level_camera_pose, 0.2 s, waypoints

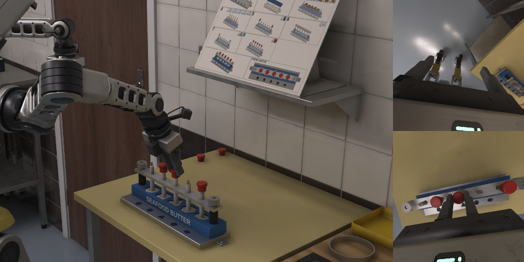R -54 613 1493, 30 92 25, 64 0 -77, 25. L -405 509 1856, 0 100 0, 91 0 -42, 110. Base. Camera 757, 0 32 95, 100 0 0
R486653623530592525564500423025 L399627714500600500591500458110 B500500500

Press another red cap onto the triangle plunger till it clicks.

R487656623530592525564500423000
